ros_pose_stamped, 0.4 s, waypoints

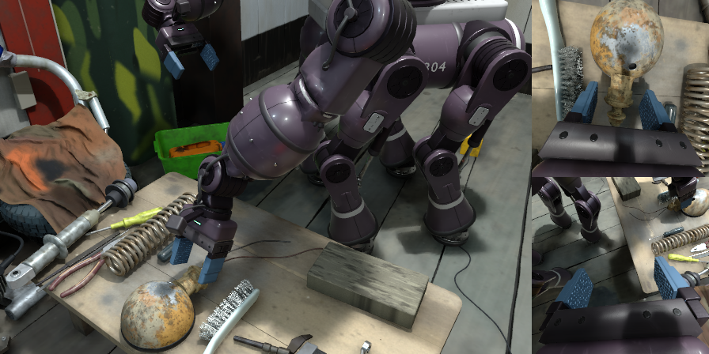R 511 -19 277, -43 66 -62, 80 59 7, 94. L 549 432 70, 37 32 -87, 65 -76 0, 64. Camera 519 1056 662, -13 -82 -55, -99 16 0
right_pose: {position: {x: 0.5108, y: -0.0193, z: 0.2775}, orientation: {x: -0.392, y: -0.809, z: -0.224, w: 0.376}}
right_gripper: {position: 0.0940}
left_pose: {position: {x: 0.5485, y: 0.4322, z: 0.0695}, orientation: {x: -0.908, y: -0.334, z: -0.239, w: 0.088}}
left_gripper: {position: 0.0640}

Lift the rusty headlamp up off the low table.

right_pose: {position: {x: 0.5108, y: -0.0194, z: 0.2776}, orientation: {x: -0.392, y: -0.809, z: -0.225, w: 0.376}}
left_pose: {position: {x: 0.5581, y: 0.4384, z: 0.0229}, orientation: {x: -0.912, y: -0.337, z: -0.219, w: 0.082}}
